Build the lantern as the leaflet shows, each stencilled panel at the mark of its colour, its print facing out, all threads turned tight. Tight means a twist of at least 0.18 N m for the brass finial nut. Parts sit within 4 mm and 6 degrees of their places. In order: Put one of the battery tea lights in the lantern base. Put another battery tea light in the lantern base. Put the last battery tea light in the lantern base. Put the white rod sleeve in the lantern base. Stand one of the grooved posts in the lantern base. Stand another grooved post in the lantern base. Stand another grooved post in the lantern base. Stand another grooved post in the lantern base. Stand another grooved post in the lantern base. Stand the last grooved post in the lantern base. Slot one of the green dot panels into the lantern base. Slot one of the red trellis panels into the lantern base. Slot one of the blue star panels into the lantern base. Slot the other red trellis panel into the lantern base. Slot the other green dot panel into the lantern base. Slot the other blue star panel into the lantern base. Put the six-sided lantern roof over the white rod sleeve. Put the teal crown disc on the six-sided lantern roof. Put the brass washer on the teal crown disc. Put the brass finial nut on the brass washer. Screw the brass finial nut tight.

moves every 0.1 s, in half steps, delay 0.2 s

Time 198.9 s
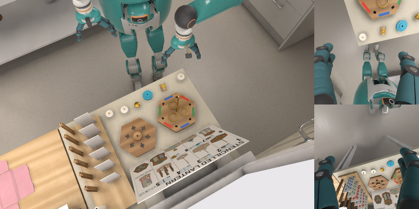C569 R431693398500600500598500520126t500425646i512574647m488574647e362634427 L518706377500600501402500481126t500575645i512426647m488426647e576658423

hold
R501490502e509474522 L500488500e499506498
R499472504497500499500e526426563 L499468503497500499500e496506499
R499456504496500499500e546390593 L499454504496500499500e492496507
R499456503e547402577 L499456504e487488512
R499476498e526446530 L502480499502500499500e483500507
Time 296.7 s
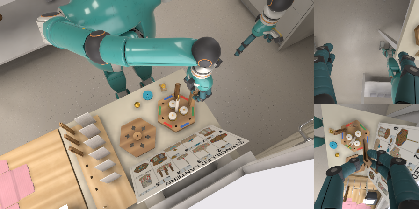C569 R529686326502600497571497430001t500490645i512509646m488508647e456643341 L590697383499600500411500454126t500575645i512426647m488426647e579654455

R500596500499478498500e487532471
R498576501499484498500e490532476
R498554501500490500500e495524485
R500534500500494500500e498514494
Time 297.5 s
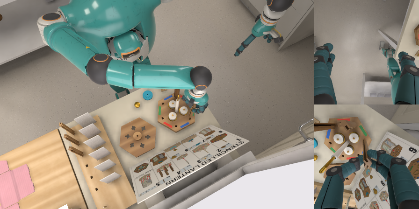C569 R530715326503600498585496448001t500490645i512509646m488508647e453653333 L590697383499600500411500454126t500575645i512426647m488426647e579654455

R500502500
R500506500497502499500
R501508502496504499500
R501508502494504502500
R501508502494504502500
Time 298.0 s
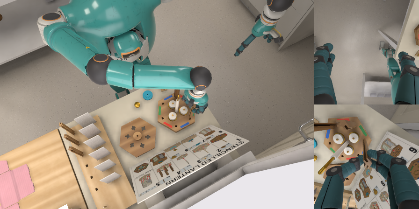C569 R530716326504600497585496447001t500490645i512509646m488508647e453654333 L590697383499600500411500454126t500575645i512426647m488426647e579654455

R498508501
R497508499497502499500
R499510498
R500512500
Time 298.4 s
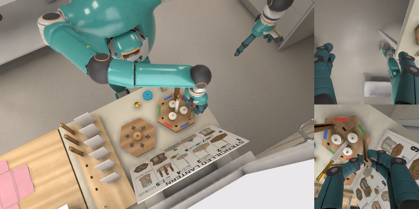C569 R530718327503600494583494445001t500490645i512509646m488508647e453653334 L590697383499600500411500454126t500575645i512426647m488426647e579654455

R501512502
R500510500
R500510500
R500510500
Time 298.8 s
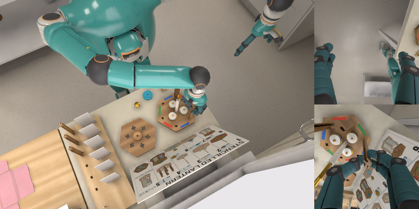C569 R530721327503600493583493444001t500490645i512509646m488508647e453655333 L590697383499600500411500454126t500575645i512426647m488426647e579654455

R500512500
R500512500
Rt500513494m500486494
R500500500
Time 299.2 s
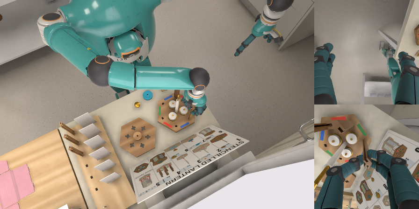C569 R530723326503600493583493445001t500490644i512509646m488508647e453656333 L590697383499600500411500454126t500575645i512426647m488426647e579654455

hold
hold
hold
hold
hold
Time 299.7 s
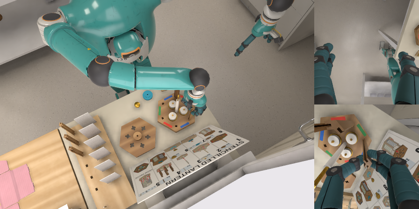C569 R530723327503600493583493445001t500490645i512509646m488508647e453656333 L590697383499600500411500454126t500575645i512426647m488426647e579655455

Rt500509496i500494497m500491496
Rt500502499i500498499m500498499
Rt500499500i500501500m500501500
Rt500498500i500502500m500502500
Rt500497500i500503500m500503500
Rt500495500i500506500m500507500
Rt500489500i500511500m500513499
Rt500491501i500509501m500510500
hold
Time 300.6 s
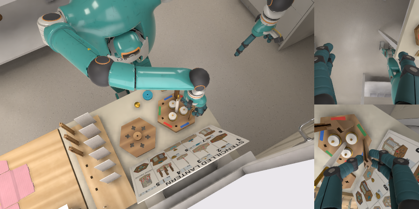C569 R530723326503600493583493445016t500483645i512516646m488516647e453656333 L590697383499600500411500454126t500575645i512426647m488426647e579654455

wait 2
Ri500501500
R500494500
R500478500
R493464498500504500500
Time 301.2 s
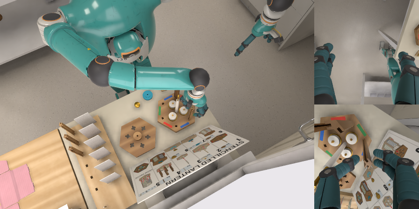C569 R530723326503600493583493445027t500477646i512522647m488522647e453655333 L590697383499600500411500454126t500575645i512426647m488426647e579654455

R474454489501512502500
R449454476501522502500
R416474465500536500500
R391494459502546499500
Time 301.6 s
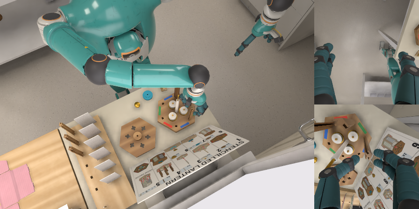C569 R526714325502600493579494439028t500477646i512522647m488522647e448649330 L590697383499600500411500454126t500575645i512426647m488426647e579654455

R380500458504552501500e395468453
R381500460504558501500
R381498462503562501500
R381502462503564501500
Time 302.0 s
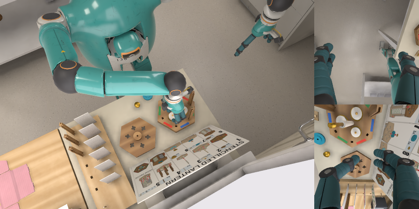C569 R502712316500600493552494415028t500477646i512522647m488522647e424642320 L589697383499600500411500454126t500575645i512426647m488426647e579654455

R381500460503568501500e395482487
R381498460504570501500e394484495
R381498462504568499500e394490502
R383496461502568499500e394494510
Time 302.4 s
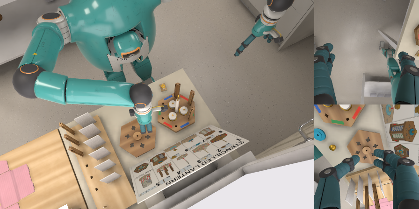C569 R475713307498600496504496400028t500477646i512522647m488522647e400638316 L590697383499600501411500454126t500575645i512426647m488426647e579655455

R379502462502568499500e396500516
R381500462502564499500e398504521
R381502462502562499500e403508526
R381500462500558500500
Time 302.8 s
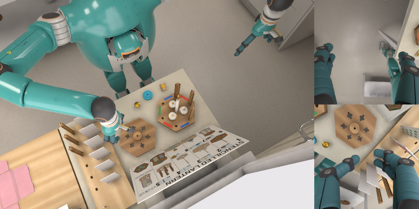C569 R449712298498600498454498411028t500477646i512522647m488522647e377638320 L590697383499600500411500454126t500575645i512426647m488426647e579654455

R386498462500552500500
R395496466499544498500
R411500471500534500500
R430502478500524500500
